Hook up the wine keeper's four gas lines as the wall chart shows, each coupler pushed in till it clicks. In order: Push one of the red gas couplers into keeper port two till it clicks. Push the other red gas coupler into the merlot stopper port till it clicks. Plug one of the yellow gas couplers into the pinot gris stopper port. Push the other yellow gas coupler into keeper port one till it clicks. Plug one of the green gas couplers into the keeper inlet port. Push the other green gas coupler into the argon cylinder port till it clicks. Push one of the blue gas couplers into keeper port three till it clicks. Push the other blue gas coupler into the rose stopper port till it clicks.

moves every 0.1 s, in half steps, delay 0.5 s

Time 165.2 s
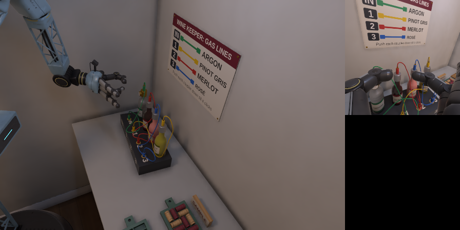C540 R457650472600508498498501400040t500467658i530624657m500530660r470623659e381536432

done
